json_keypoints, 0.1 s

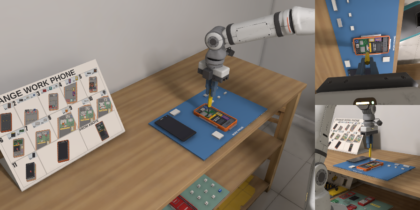R 595 -26 136, 0 0 -100, -95 30 0, 13. Camera 306 948 775, 39 -72 -58, -88 -47 0
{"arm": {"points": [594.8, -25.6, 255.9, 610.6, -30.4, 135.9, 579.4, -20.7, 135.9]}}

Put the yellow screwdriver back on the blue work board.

{"arm": {"points": [595.0, -25.2, 251.7, 607.5, -29.1, 131.6, 582.4, -20.8, 131.7]}}
